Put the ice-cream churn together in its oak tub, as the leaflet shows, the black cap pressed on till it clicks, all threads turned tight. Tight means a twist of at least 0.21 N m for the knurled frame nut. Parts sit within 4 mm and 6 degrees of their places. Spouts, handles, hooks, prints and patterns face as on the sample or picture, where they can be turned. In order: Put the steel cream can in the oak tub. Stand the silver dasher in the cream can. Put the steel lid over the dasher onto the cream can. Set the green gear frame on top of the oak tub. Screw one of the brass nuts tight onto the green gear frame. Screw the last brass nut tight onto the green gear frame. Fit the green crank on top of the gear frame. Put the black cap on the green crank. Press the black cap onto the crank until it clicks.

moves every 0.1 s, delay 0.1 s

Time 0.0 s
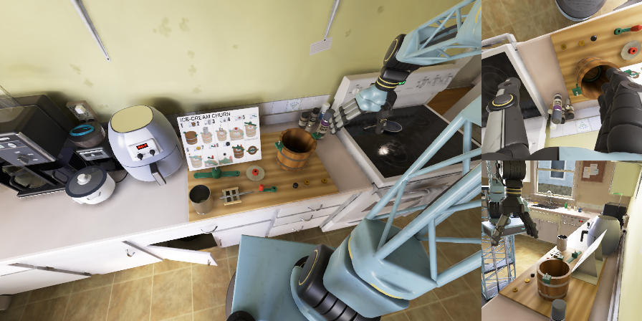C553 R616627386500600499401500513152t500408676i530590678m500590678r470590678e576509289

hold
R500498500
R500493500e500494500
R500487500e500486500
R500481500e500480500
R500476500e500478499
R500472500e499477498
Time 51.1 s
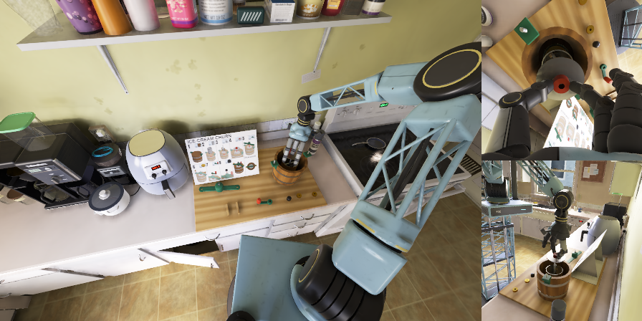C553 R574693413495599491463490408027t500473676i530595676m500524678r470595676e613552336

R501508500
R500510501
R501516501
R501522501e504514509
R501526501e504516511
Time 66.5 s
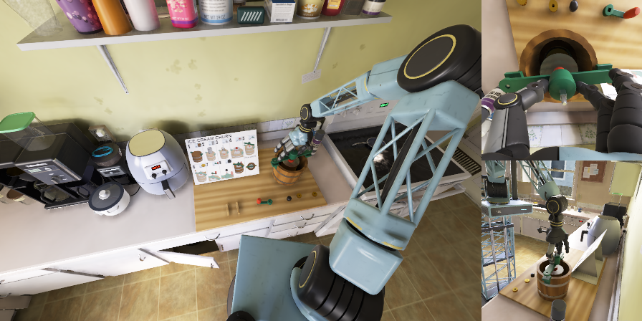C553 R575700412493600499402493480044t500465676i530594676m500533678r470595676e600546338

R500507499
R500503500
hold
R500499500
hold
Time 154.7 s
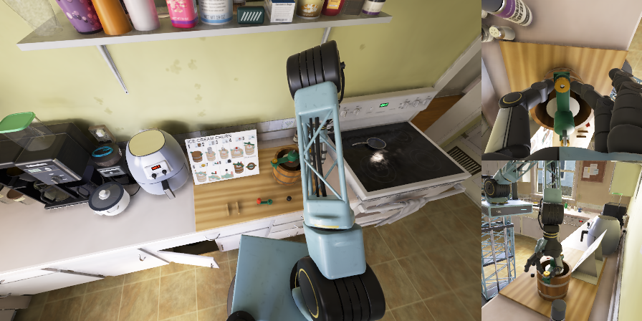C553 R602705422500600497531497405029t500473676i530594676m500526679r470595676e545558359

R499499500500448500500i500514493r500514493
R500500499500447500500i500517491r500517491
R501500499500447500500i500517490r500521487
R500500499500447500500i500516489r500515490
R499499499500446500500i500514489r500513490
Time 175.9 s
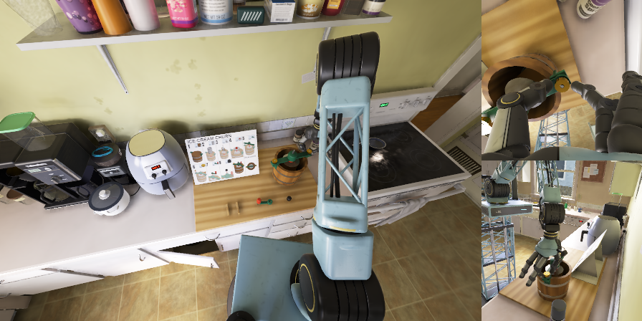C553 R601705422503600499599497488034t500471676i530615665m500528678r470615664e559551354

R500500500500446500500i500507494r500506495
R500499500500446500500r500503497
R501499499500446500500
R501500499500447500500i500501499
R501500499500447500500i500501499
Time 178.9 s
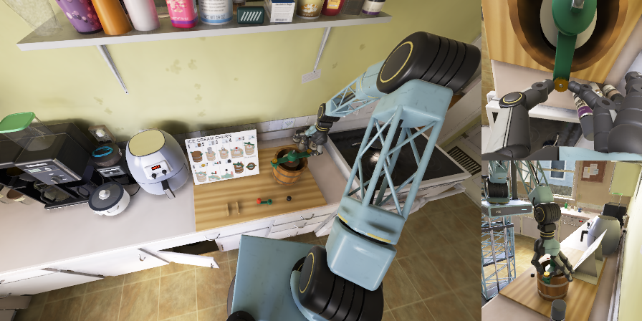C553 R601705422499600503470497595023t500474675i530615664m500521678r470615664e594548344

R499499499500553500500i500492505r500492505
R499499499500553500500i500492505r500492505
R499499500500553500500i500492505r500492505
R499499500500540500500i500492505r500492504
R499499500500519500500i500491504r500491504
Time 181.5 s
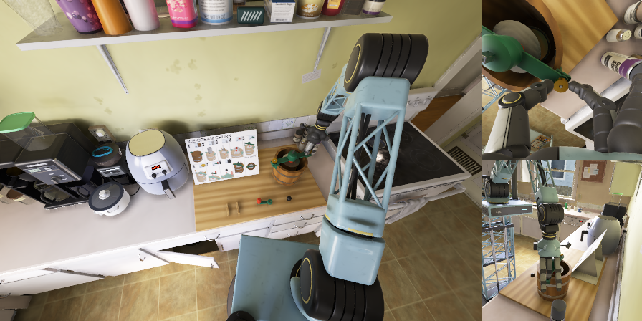C553 R601705422500600499566500575026t500473676i530624657m500522678r470624657e576549350

R500500500501507500500t500512496i500496504m500482493r500496503
R500500499500512500500t500523491i500493506m500468484r500493506
R500499499500518500500t500528488i500493506m500460478r500493506
R500499500500523500500i500492506r500492506
R500499500500524500500i500492506m500460478r500492506
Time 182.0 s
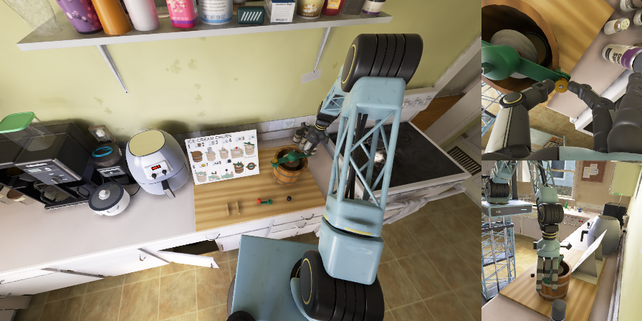C553 R601705422500600499579500562021t500475675i530619662m500520677r470619661e573549351

R500499500500520500500t500526489i500492506r500492506
R500499500500513500500i500492505r500492505
R500499500500506500500i500492505r500492505
Ri500492505r500492505
Ri500492505r500492505
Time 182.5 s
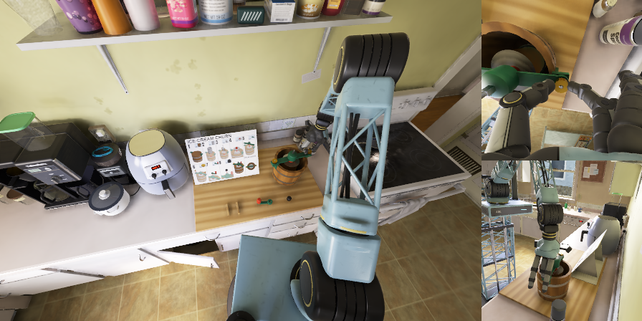C553 R602705422500600499593500536021t500476675i530608670m500520677r470607670e569550352

Ri500492504r500492504
hold
hold
R499498500i500496501r500496501
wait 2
R500498500500511500500
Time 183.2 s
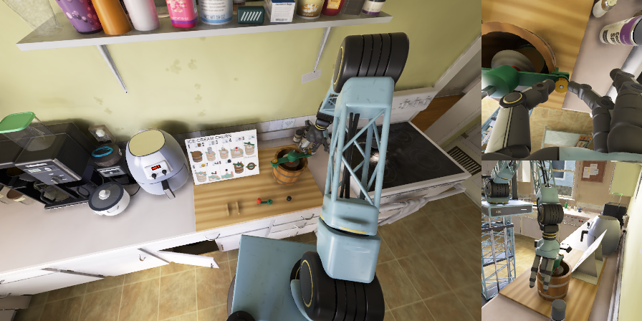C553 R601705422500600499593500536021t500476675i530595676m500520677r470595676e569550352

R500498500500522500500
R500498500501527500500
R499498500501525500500
R499498500500516500500
hold
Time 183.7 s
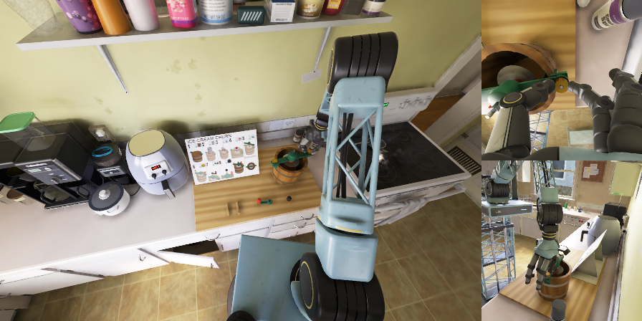C553 R602705422500600500600500503021t500476675i530594676m500520677r470594676e565550353

hold
R500498500500514501500
R500498500500528501500
R499499500500535500500
R499498500500533500500
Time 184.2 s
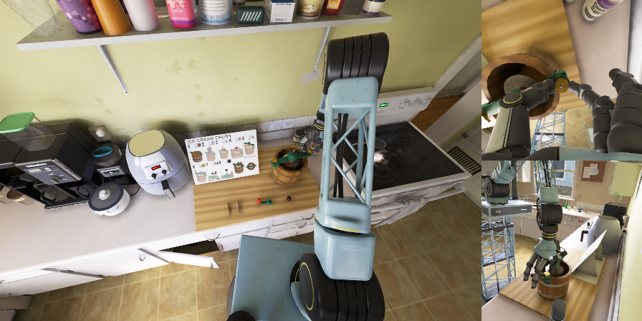C553 R602705422499600499598500479021t500476675i530594676m500520677r470594676e561552354

R499498500500522500500
hold
hold
hold
R499498500500504500500
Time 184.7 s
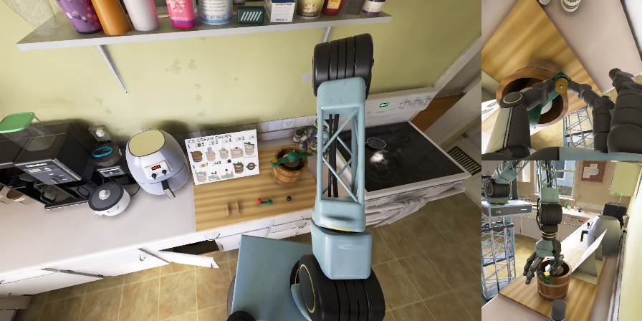C553 R602705422500600499587500450021t500476675i530594676m500521677r470594676e557553355

R499498500501508500500
hold
R499498500500503500500
hold
hold
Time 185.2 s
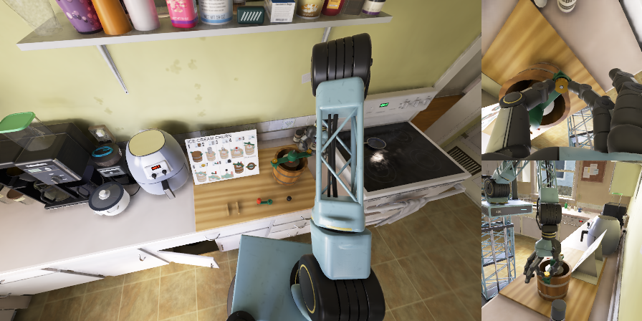C553 R602705422500600500583500444021t500476675i530594676m500521678r470594676e556553355

R498499500500505500500
R499499500500508500500
R498499500500506500500
R498499499
hold
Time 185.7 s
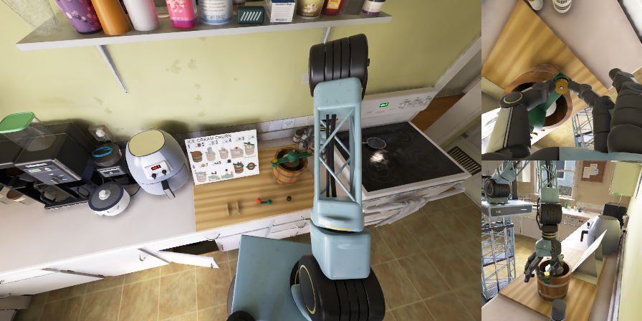C553 R602705422500600500579500438021t500477675i530594676m500521678r470594676e555553355

Rm500458477
R498499498499501500500
R498500498499504500500
R497500498500506501500
R495503497499505501500t500519492m500465481
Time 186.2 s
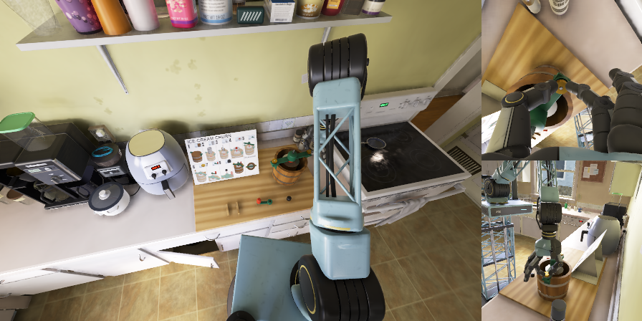C553 R603704423500600500576500435007t500484672i530594676m500515676r470594676e554553356

hold
R493505498499500500500t500516493m500466481r500501500
hold
R494505497
Ri500501500
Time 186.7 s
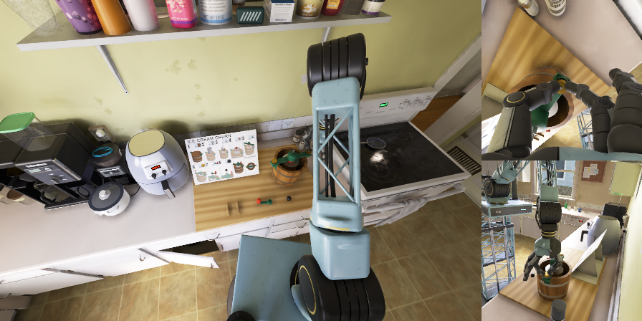C553 R603703423501600501574500432007t500485672i530594676m500515676r470595676e554553355

Rt500507497i500508497m500478489r500507497
Rt500490502i500516491m500502499r500517491
Rt500478504i500522487m500519502r500522487
Rt500475504i500520487m500523502r500519487
Rt500474504i500514490m500524503r500515489
Rt500488501i500509493m500513501r500509492
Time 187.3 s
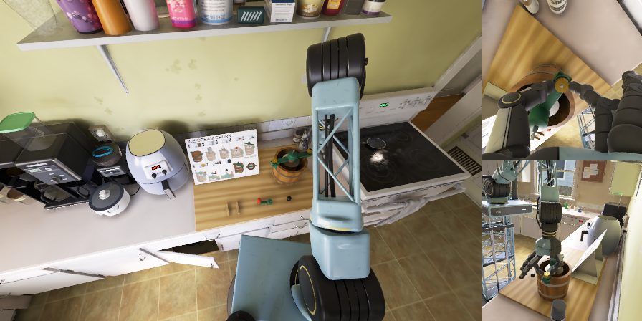C553 R602704422500600500574500432034t500470675i530616664m500528677r470615665e554553356

Rt500497500m500503500
R501499499t500502500m500498500
Rm500497500
R500497500
R499492500
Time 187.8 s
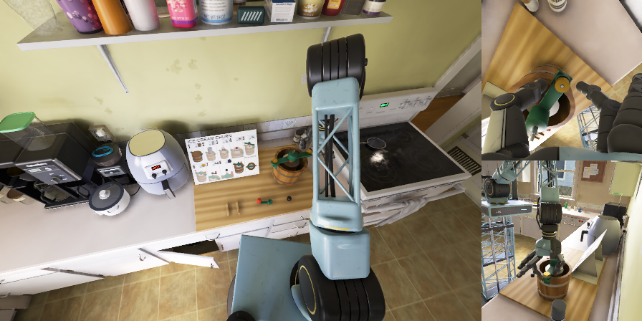C553 R602704422500600500574500432054t500460676i530624657m500538678r470624657e554553355

R499483500m500499500
R499468499
R497454497500499500500
R486450488500497500500
R472456477499494500500
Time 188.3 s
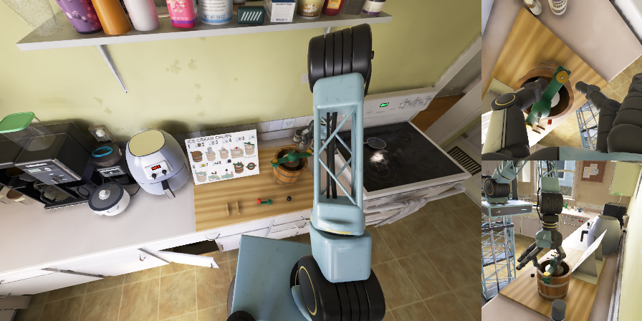C553 R601692421500600500574500433052t500461676i530624657m500537678r470624657e552546350

R459476466499491500500
R451496461499489500500
R449513459499489499500
R450520460499489499500
R450523460498489500500
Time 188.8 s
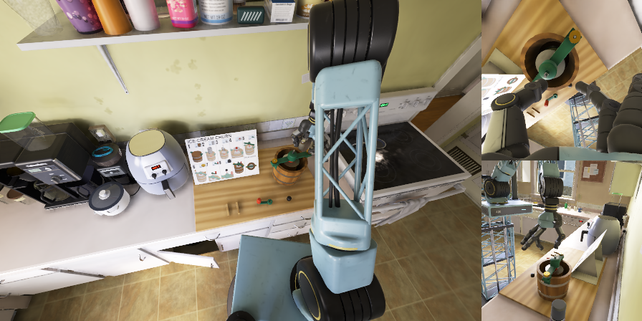C553 R581683405501600500584500445052t500461676i530624657m500537678r470624657e542531333

R451523460499490500500
R451523460499490499500
R450523459499490499500
R451522460499489500500
R452524461499489500500
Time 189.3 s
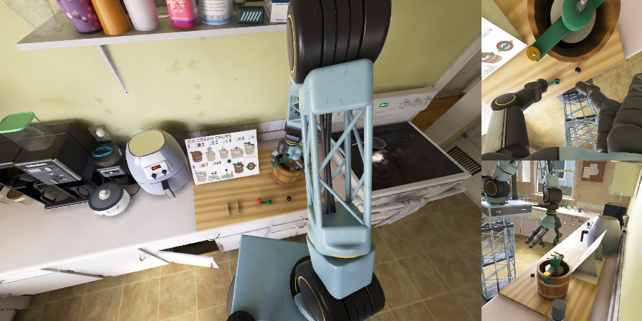C553 R555695384502600499592497462052t500461676i530624657m500537678r470624657e532528327

R454527462500490500500
R454533463500491500500
R460541467500492500500
R468549473499493500500
R480552483499495500500
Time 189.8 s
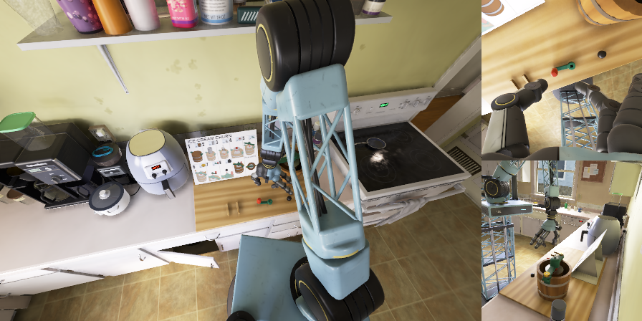C553 R532711365503600500598497479052t500461676i530624657m500537678r470624657e522532329

R490550493
R497538498
R500524499
R500511500
hold
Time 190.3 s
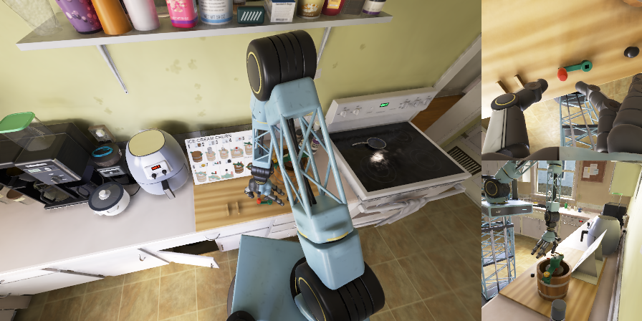C553 R526732359504600499599496483052t500461676i530624657m500537678r470624657e520548345

hold
hold
hold
hold
hold
hold
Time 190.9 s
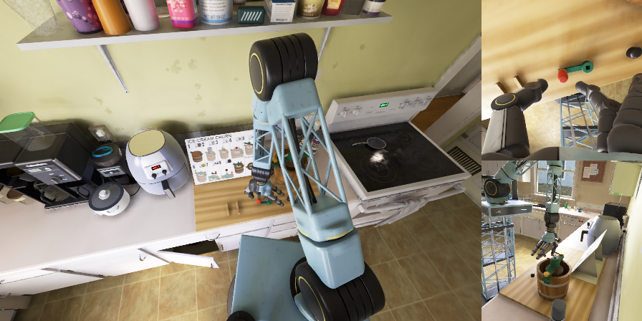C553 R526733360503600499599496483052t500461676i530624657m500537678r470624657e522549346

hold
R501500500
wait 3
R501507500t500504500m500496500
R503513500t500505500m500495500
R503519500500501500500t500505500m500495500
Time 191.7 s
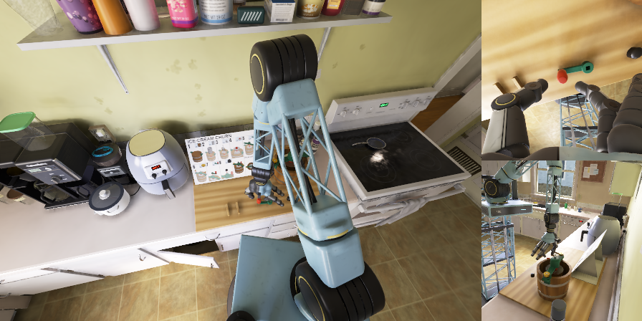C553 R526735360504600499599496483049t500462676i530624657m500535678r470624657e522550348

R502521500t500505500m500495500
R500518499t500505500m500495500
R500512499t500505500m500495500
R500506500t500505500m500495500
Rt500505500m500495500
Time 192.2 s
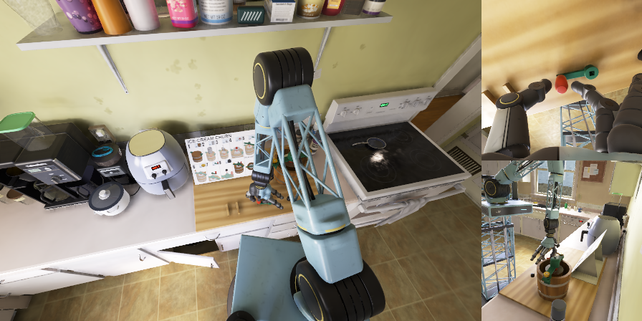C553 R527743360504600499598496482035t500469676i530624657m500528678r470624657e524558354

Rt500505500m500495500
Rt500505500m500495500
Rt500505500m500495500
Rt500505500m500495500
Rt500501500m500499500
Rt500507497i500498502m500488495r500498502
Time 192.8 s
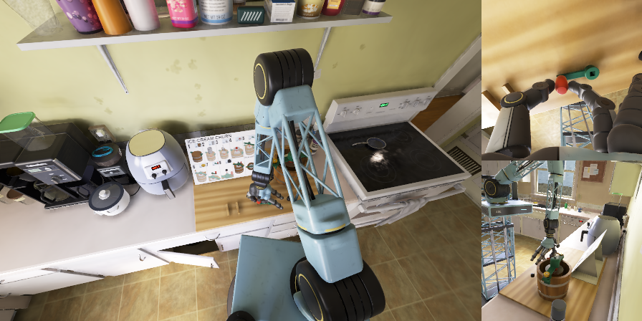C553 R527744360504600499598496482022t500476676i530624657m500522679r470624657e525559355

Rt500514494i500494505m500478490r500496504
Rt500519492i500493506m500471486r500493506
R500498500i500492506m500472488r500492506
R500496500i500492506m500472488r500492506
R500492500i500492506r500492506
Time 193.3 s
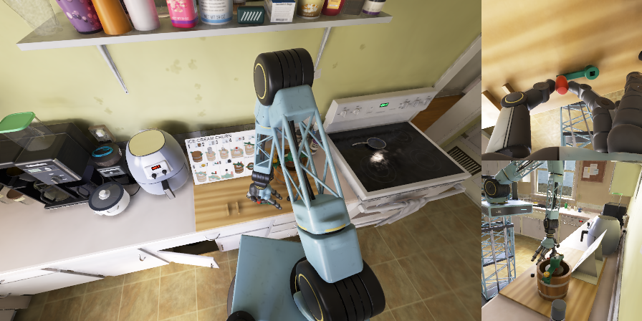C553 R527743360503600499598496482019t500478675i530617664m500520677r470617663e525559355

R500486500i500492505r500492505
R500476500i500492505r500492505
R500468500i500492505r500492505
R501469499i500492505r500492505
R500477499i500492504r500492504
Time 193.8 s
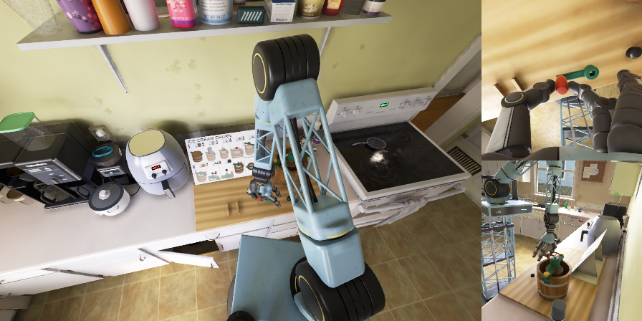C553 R527732360503600499598497482019t500478675i530605671m500520677r470606670e523550348

R500488500i500495503r500491504
Ri500497501r500493504
Ri500497501
hold
R501498500i500497501
